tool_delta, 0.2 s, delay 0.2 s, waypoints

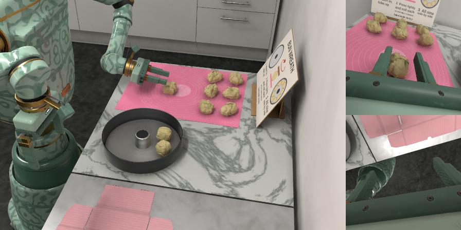R -288 656 678, 0 100 0, -26 0 -97, 110. L -32 897 1296, 96 21 -16, -16 -1 -99, 43. Base. Camera 964, 0 64 77, 100 0 0

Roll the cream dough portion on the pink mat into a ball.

R499500500500500500500 L497499505500500501487 B500500500
